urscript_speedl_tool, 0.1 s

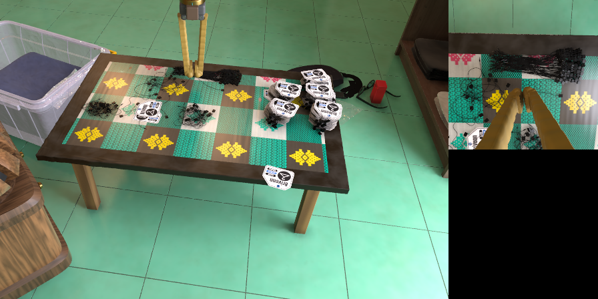R -64 676 1017, 0 100 0, 100 0 5, 1. Camera 737, 3 71 71, 100 -4 0

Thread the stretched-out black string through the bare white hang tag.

speedl(in_tool([0.000, -0.002, -0.114, 0.00, 0.00, 0.00]), a=5)
rq_move(246)
